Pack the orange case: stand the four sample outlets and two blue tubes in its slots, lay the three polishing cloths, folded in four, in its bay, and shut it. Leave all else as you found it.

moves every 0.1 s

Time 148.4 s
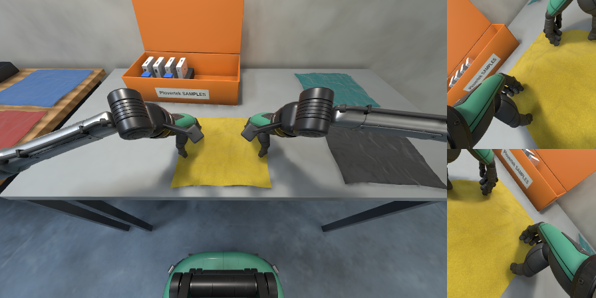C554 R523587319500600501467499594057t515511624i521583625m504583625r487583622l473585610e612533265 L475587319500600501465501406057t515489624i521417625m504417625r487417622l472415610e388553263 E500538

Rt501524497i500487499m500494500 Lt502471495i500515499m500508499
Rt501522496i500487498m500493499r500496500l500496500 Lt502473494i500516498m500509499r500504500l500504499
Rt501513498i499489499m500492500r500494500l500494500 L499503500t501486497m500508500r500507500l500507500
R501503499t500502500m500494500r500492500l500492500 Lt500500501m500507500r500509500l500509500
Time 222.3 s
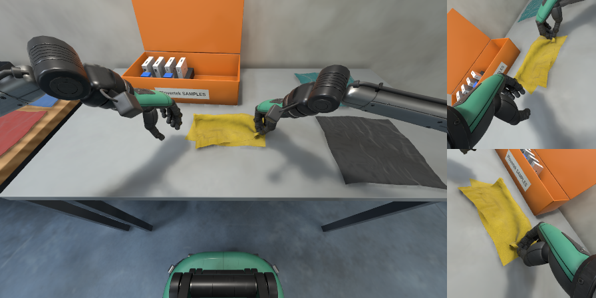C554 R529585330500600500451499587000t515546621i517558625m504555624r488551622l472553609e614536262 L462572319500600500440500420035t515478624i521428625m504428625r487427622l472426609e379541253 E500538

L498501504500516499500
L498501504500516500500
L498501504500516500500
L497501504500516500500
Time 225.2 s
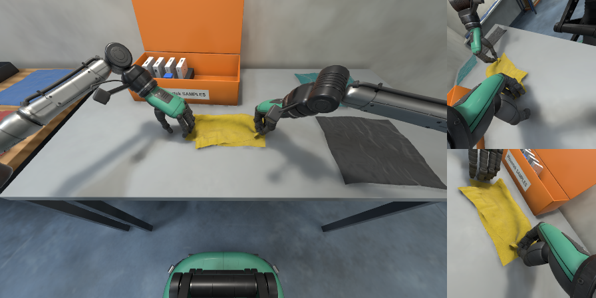C554 R529585330500600500451500587000t515546621i517558625m504555624r488551622l472553609e613536262 L463586331499600501403499525035t515478624i521428625m504428625r487427622l472426609e395551272 E500538

L500503500
L500503499
L500503499
L500502500
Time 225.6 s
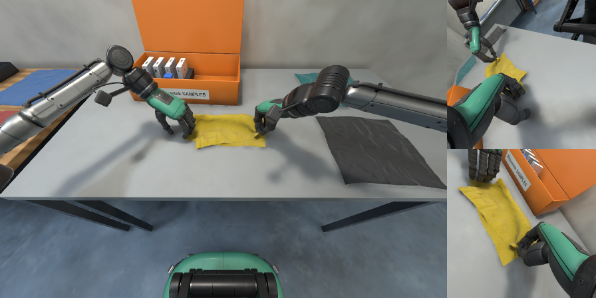C554 R529585330500600500451499587000t515546621i517558625m504555624r488551622l472553609e613536262 L463587331499600501403499525035t515478624i521428625m504428625r487427622l472426609e395551272 E500538

L499503500i500499500
hold
L499502500
Li500499501
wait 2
R499499500 Li500498500
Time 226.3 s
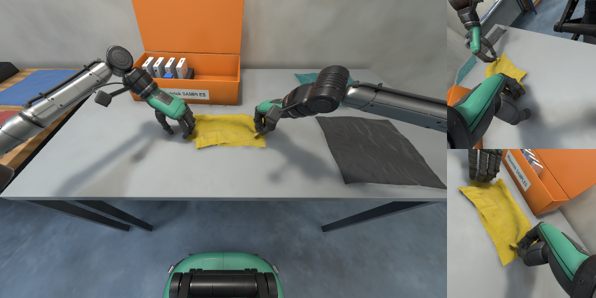C553 R529585330500600500451499587000t515546621i517558625m504555624r488551622l472553609e613536262 L463587331500600501403500525035t515478624i521428625m504428625r487427622l472426609e395551272 E500538

R498499499500501500500
R497499498500502500500
R496500497500502500500 Li500498501
R495500496499503500500
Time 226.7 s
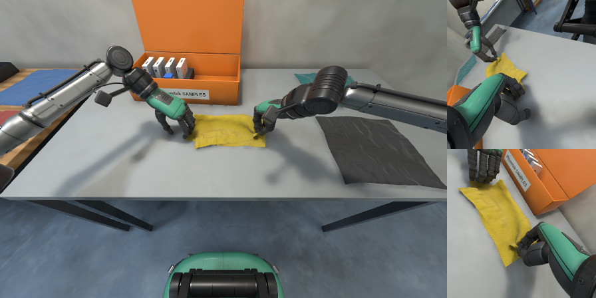C553 R528585329500600501452499588000t515546621i517558625m504555624r488551622l472553609e613536263 L463587331500600501403499525035t515478624i521428625m504428625r487427622l472426609e395551272 E500538

R494500496499503500500
R494499496500504500500
R494499495500504500500
R494499495500503500500
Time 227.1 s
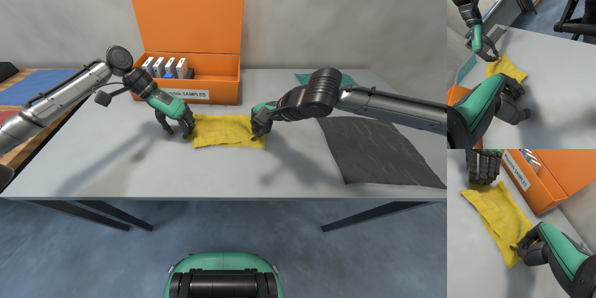C553 R526585327500600500458500591000t515546621i517558625m504555624r488551622l472553609e612536264 L463587331500600501403500525035t515478624i521428626m504428625r487427622l472426609e395551272 E500538

R495500495500503499500
R494500496500503499500
R494500495500504500500e496497505 Li500497500
R494499495500504500500
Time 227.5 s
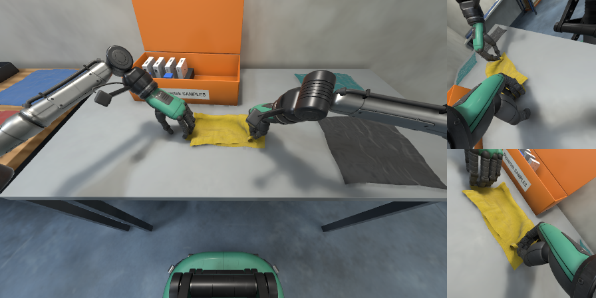C554 R524585326500600500461500592000t515546621i517558625m504555624r488551622l472553609e611536266 L463587331500600501403500525035t515478624i521428625m504428625r487427622l472426609e395551272 E500538

R495499495500503500500
R495499496500503500500
R495500497500503500500
R496500498
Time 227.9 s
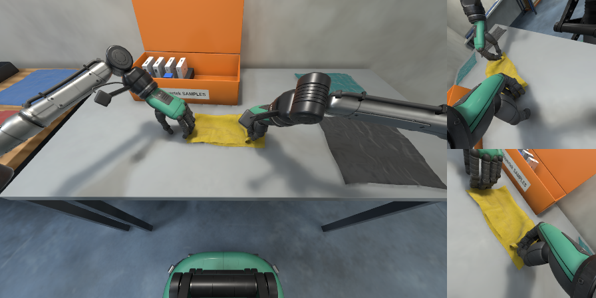C554 R521584324500600500466500594000t515546621i517558625m504555624r488551622l472553609e610536267 L463587331500600501403499525035t515478624i521428625m504428625r487427622l472426609e395551272 E500538

R498500499 Li501497501
R499500499
hold
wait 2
R501500500500501500500
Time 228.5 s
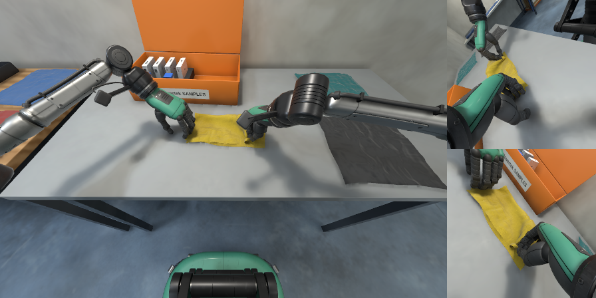C554 R521585323500600500466500594000t515546621i517558625m504555624r488551622l472553609e609536268 L463587331500600501403499525035t515478624i521428625m504428625r487427622l472426609e395551272 E500538

R502500499500503500500 Li500498500
R504500499500504500500
R505500499500505500500
R506501498500505500500
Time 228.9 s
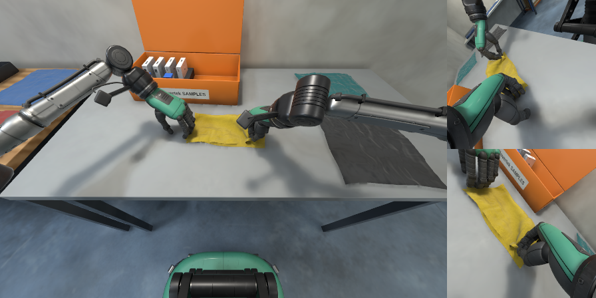C554 R522585323500600500471500596000t515546621i517558625m504555624r488551622l472553609e610536267 L463587331500600501403499525035t515478624i521428625m504428625r487427622l472426609e395551272 E500538

R506501498500505500500
R506501498500505500500 Li499498501
R505501498500505500500
R504501498500504500500
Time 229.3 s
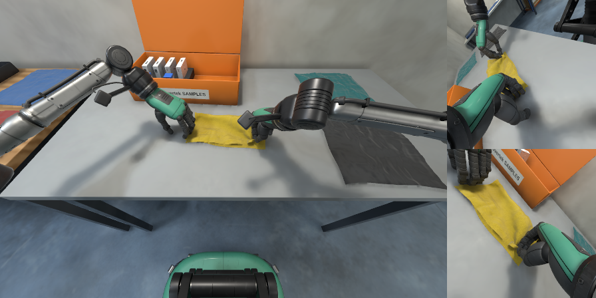C554 R524585322500600500477500597000t515546621i517558625m504555624r488551622l472553609e610536266 L463587331500600501403499525035t515478624i521428625m504428625r487427622l472426609e395551272 E500538

R503501499500503499500
hold
L500503500500500501500
Li500497500
Li501497500
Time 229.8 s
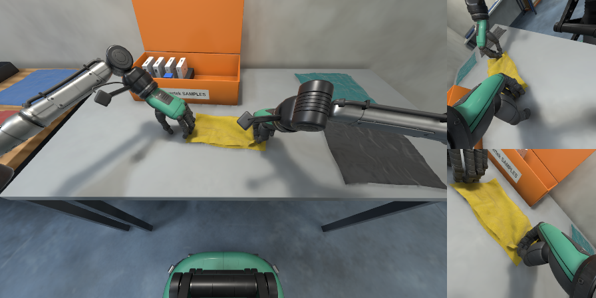C554 R525585322501600500480500598000t515546621i517558625m504555624r488551622l472553609e610536266 L463587331499600501403499525035t515478624i521428625m504428625r487427622l472426609e395551272 E500538

hold
hold
R502499499
R503498498t503516493i503486495m500495498r500502500l500502500 Li500497501
R505498497t501497500i503498498m500504500r500508500l500506500
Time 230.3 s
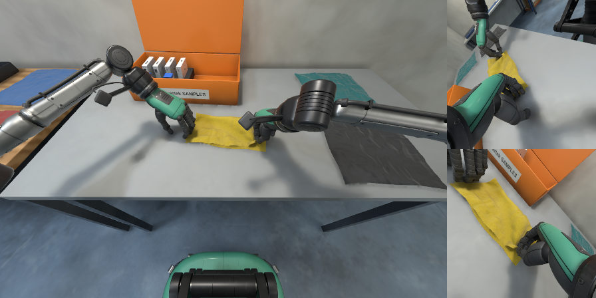C554 R526585321500600500480500598000t516547621i520558625m504555624r488552622l472554609e611536265 L463587331499600501403499525035t515478624i521428625m504428625r487427622l472426609e395551272 E500538

R505499498t499483503i503506500m500510501r500514500l499512500
Rt498480503i501507500m500511501r500511500l500511500
R501500500t499483503i500508501r500507500
Rt500494501i500503500l501504500
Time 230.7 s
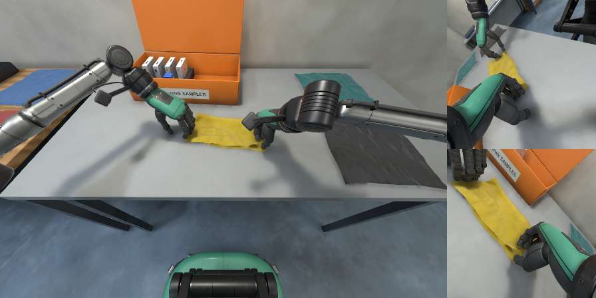C554 R527585321500600500480500598023t515527624i521566625m504565625r488565622l472566609e612536264 L463587331499600501403499525035t515478624i521428625m504428625r487427622l472426609e395551272 E500538

hold
Rt500501500
Rt500501500
hold
R500498500r500501500l500501500 L500501500
R500496500 L499498500
R500492500t500499500 L499494500t500501500l500499500
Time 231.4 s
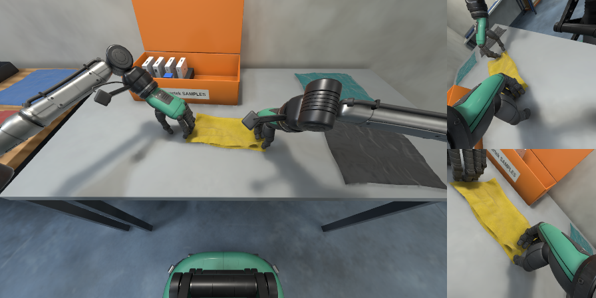C554 R527584321501600500480500598023t515528624i521565625m504566625r487566622l473568609e612536264 L463587331499600500403499525036t515478624i521426626m504428625r487427622l472426609e395551272 E500538

R500488500 L499488500
R501484499 L500483500i500501499m500499500r500499500
R503481499 L501481500
R506482498i500501500m500501500 L504482501t501502500m500498500r500499500l500499500
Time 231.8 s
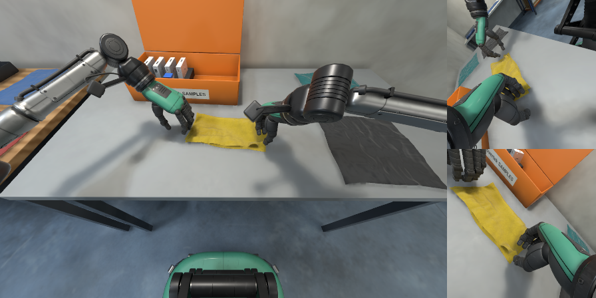C554 R528579321501600500480500598023t515527624i521565625m504566625r487567622l473569609e612534264 L463582331499600501403499525037t514479624i521426625m504427625r487427622l472425609e396549273 E500538

R509484498499499501500 L507484501
R512487497500498501500r500501500l500501500 L512489502500499500500t500503500i500498500m500498500r500498500l500498500
R516490495500497500500 L516492502500498500500l500498500
R518492494500497500500t500499500i500501500m500501500l500501500 L520496502500498500500t500502500i500498500m500498500r500497500l500497500
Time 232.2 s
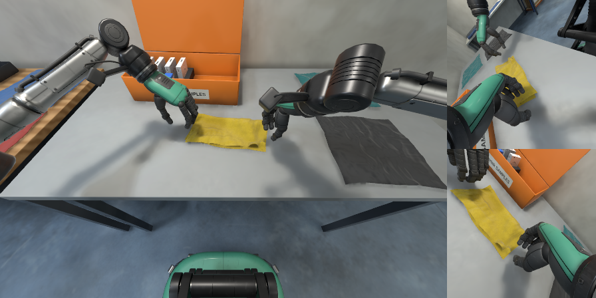C554 R531573320500600500478500598024t515527624i521566625m504567625r487567622l473569609e616532259 L466577331499600501403499524041t515481624i521425625m504425625r487425622l472423609e398548275 E500538

R520494494499497500500 L522498503500498500500
R521495494500497500500t500499500r500501500l500501500 L523499503500498500500t500503500i500498500m500497500r500497500l500497500
R522495494500496500500 L524499503500498500500t500502500
R522495494500496500500t500499500i500501500m500501500l500501500 L524499503500498500500t500503500i500497500m501497500r500498500l500498500e512497509
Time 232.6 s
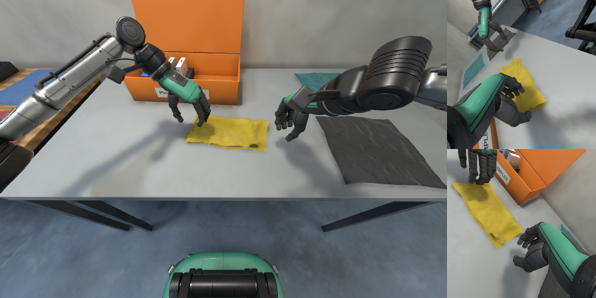C554 R541571317500600500473500596026t515526624i521567625m504568625r487568622l473570609e621531249 L476576332499600500402499521046t515484624i521423625m503422625r487422622l472420609e403548279 E500538

R522495494500497500500 L524499503
R522495494500497500500l500501500 L524500503500498499500t500503500i500497500m500498500r500498500l500498500
R522495493499497501500 L524500503501498499500
R521495493499497501500t500499500i500501500r500501500 L523500503501498500500t500503500i500497500m500498500r500497500l500497500
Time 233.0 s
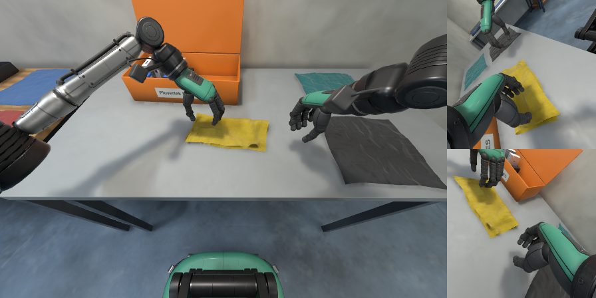C554 R550569314500600500469500595028t515526624i521568625m504568625r487569622l473571609e625530238 L486576334499600500402499518052t515487624i521420625m504420625r487420622l472417610e409548283 E500538

R521495494500497500500 L524499503500498500500
R520495495500497500500 L522499503500498500500t500502500m500498500r500497500l500498500
R518496495500497500500 L520500503
R515497496m500501500l500501500 L515500502501499500500i500499500m500498500l500499500
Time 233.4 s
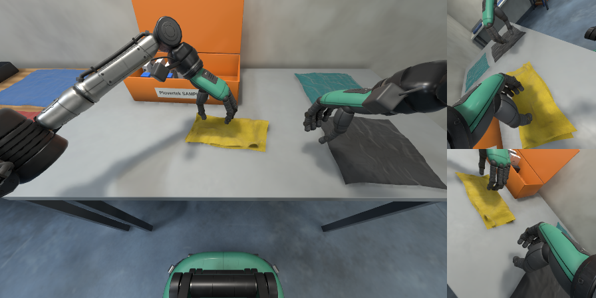C554 R558567312500600500465500594029t515525624i521569625m504568625r487569622l473571609e626529229 L495576335499600500401499516056t515489624i521418625m504418625r487417622l472415609e415548286 E500538

R510498497500498500500 L511500501500499500500m500499500
R506498498 L506499501
R502499499
hold
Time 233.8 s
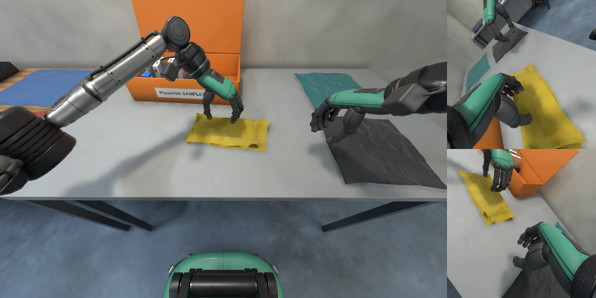C554 R561566311500600500463500593029t515525624i521569625m504569625r487569622l473572609e627529226 L498575335499600500401499515057t515489624i521417625m504417625r487416622l472414609e417547287 E500538

hold
L501501499t500499500i500501500m500501500r500501500l500502500
L502503499t500498500i500503500m500503500r500503500
L503506499500500499500t501493500i500504500m500502500l500502500
L504508498t500498500i500502500m500502500
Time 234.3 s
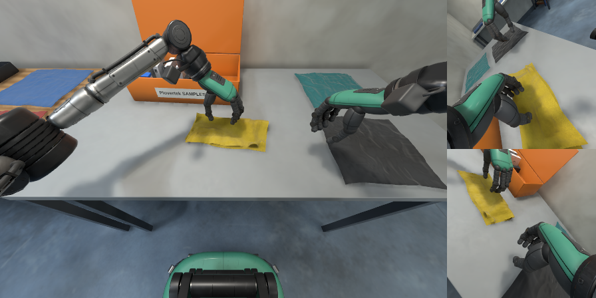C554 R561566311500600500463500593029t515525624i521569625m504569625r487569622l473572609e627529226 L499577335500600500401500515051t515485624i521420625m504419625r487419622l472416610e417548287 E500538

L504509498t500495500i500503500m500502500r500502500l500502500
L505509498t501487498i500507499m500505499r500503500l500503500
L504508499501499499500t500499500i500501500m500501500
L505508499t500491499i500505500m500504500r500503500l500503500
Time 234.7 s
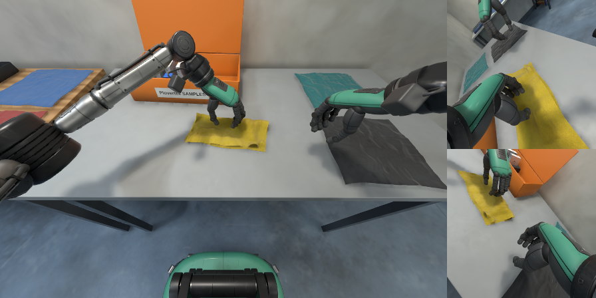C554 R561566311500600500463500593029t515525624i521569625m504569625r487569622l473572609e627529226 L501581335501600500401501514041t515479624i521424625m504422625r487422622l472419610e418550286 E500538

L504508499t499505501i500499501m500502501
L505509498i500501500m500502500r500502500e500501500
L504507498500500499500t500505501i500499500l500501500
L503504499
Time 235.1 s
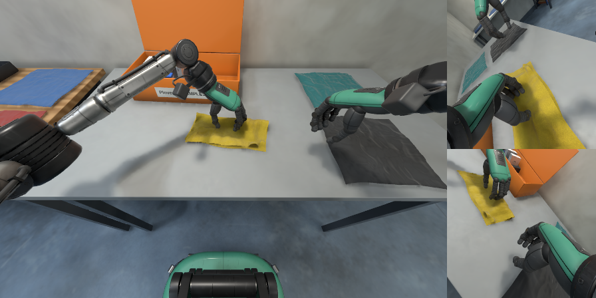C554 R561566311500600500463500593029t515525624i521569625m504569625r487569622l473572609e627529226 L503584334501600500401501514042t515482624i521425625m504424625r487424622l472421610e418551286 E500538

L501502499
hold
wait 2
L500500500
L500502500
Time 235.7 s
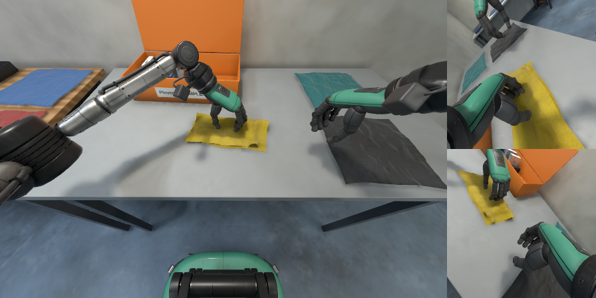C554 R561566311500600500463500593029t515525624i521569625m504569625r487569622l473572609e627529226 L503584334502600500401502514042t515482625i521425625m504424625r487424622l472422610e418551286 E500538

L500503500
L500504500
L500503500
L500504499
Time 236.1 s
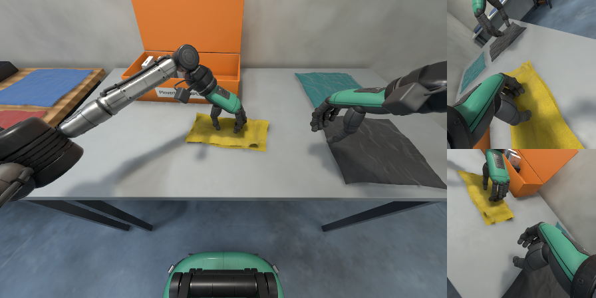C554 R561566311500600500463500593029t515525624i521569625m504569625r487569622l473572609e627529226 L503586334502600500401502514042t515482625i521425625m504424625r487424622l472422610e418552286 E500538

L500503499
L500504500
L500503500
L500504500
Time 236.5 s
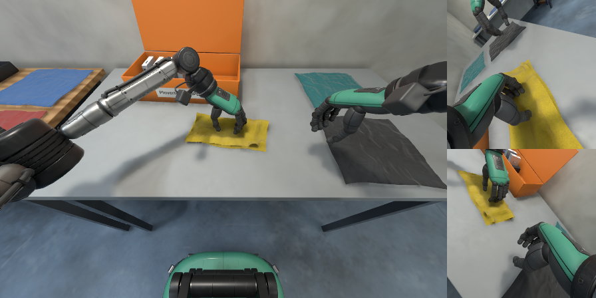C554 R561566311500600500463500593029t515525624i521569625m504569625r487569622l473572609e627529226 L503587334502600501401502514042t515482625i521425625m504424625r487424622l472422610e418553286 E500538

L499505500
hold
hold
L500504500
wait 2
Lt500498500i500502501m500502501r500502500l500502500
Lt500489498i500505500m500502500r500505500l500506500
Lt502477495i499511498m500506499r500505500
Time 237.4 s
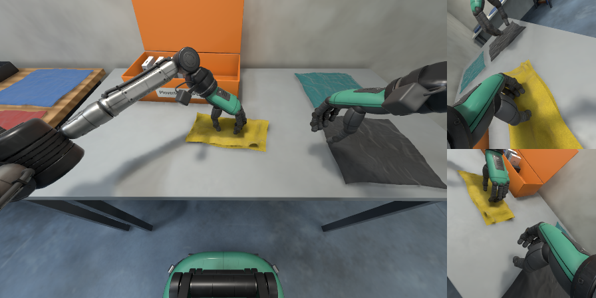C554 R561566311500600500463500593029t515525624i521569625m504569625r487569622l473572609e627529226 L503587334502600501401502514039t515479624i521426626m504426625r487426622l472424610e418553286 E500538

Lt502473492i499514497m500508498r500505500l500505500
Lt501484496i500510498r500505500l500504500
Lt500498500i500504500r500506500l500505500
Lt498522506i501489503m500495502r500497500l500497500
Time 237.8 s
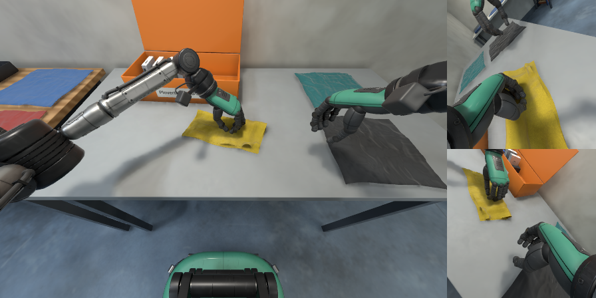C554 R561566311500600500463500593029t515525624i521569625m504569625r487569622l473572609e627529226 L503587334502600500401502514005t517456619i521439623m504434623r487433622l472430610e418553285 E500538

L500500500500500500500i501486503m500493503
Li501485503m500493503
Li500489501
Lm500497501
